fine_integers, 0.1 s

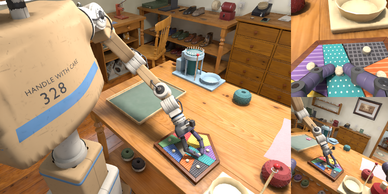R 371 -261 336, 14 99 -7, 95 -11 28, 126, tips 0 -74 146, 0 74 147. L 481 190 34, 64 -46 -62, -58 -81 0, 10, tips 0 13 146, 0 -14 147. Base. Camera 449 -389 724, -26 77 -59, 95 29 -3
37066,-26082,33597,-12227,-14241,-14717,12610,0,-7439,14612,0,7362,14674,48133,18982,3360,24808,-7965,12106,1036,0,1298,14596,0,-1398,14669,0,0,0

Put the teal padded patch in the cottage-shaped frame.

37079,-26085,33592,-12229,-14257,-14724,12610,0,-7436,14613,0,7360,14675,48120,18980,3234,24825,-7979,12082,1933,0,1801,14592,0,-1865,14670,4,6,-1
